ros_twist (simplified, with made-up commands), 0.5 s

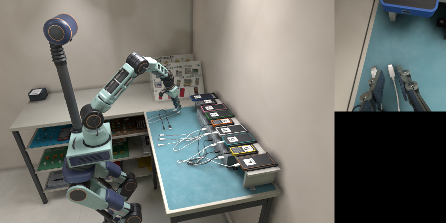R 584 348 59, 31 14 -94, 41 -91 0, 28. Base. Camera 191 -1113 871, 18 85 -49, 97 -23 -4

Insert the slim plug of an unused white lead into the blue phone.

twist: {linear: {x: 0.000, y: 0.000, z: -0.040}, angular: {x: -0.01, y: 0.00, z: 0.00}}
gripper: {position: 0.023}
cmd_vel: {linear: {x: 0.000, y: 0.000}, angular: {z: 0.000}}
